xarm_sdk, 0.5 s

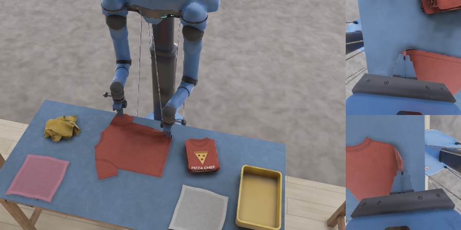R 330 -162 96, 4 0 -100, -100 -1 -4, 3. L 376 155 46, -5 -1 -100, 100 1 -5, 4. Base. Camera 1566 435 1691, -63 -14 -77, -23 97 1
right.set_servo_cartesian([330.2, -161.8, 95.9, -177.8, 0.1, -89.7])
right.set_gripper_position(31)
left.set_servo_cartesian([375.9, 155.4, 46.3, -177.2, 0.3, 90.6])
left.set_gripper_position(33)
base.move(0.0, 0.0, 0.0)

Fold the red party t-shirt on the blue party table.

right.set_servo_cartesian([402.3, -162.3, 108.7, -177.0, 0.0, -89.7])
right.set_gripper_position(19)
left.set_servo_cartesian([396.1, 155.8, 53.9, -172.6, 0.2, 90.6])
left.set_gripper_position(28)
